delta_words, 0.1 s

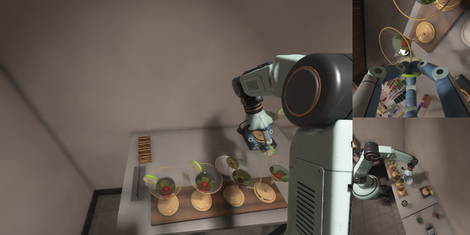R 341 490 390, 39 82 -41, 1 45 89, 4, tips 0 -9 146, 6 1 146, -12 7 147. Base. Camera 751, 0 66 75, 100 0 0

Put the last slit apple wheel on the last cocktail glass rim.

R right 0 tipaway 0 close 4t500504498i493498496m510495495
